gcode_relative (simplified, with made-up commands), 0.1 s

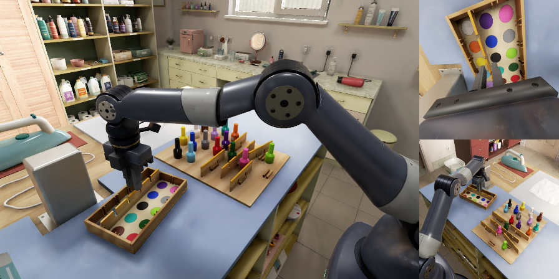R 645 258 79, 0 -1 -100, -97 -24 0, 15. Base. Camera 205 499 492, 53 -68 -51, -78 -63 2

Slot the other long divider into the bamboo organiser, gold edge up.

G91 G1 X-10.7 Y-13.9 Z14.6 A0.0 B0.0 C-0.5 S15.0
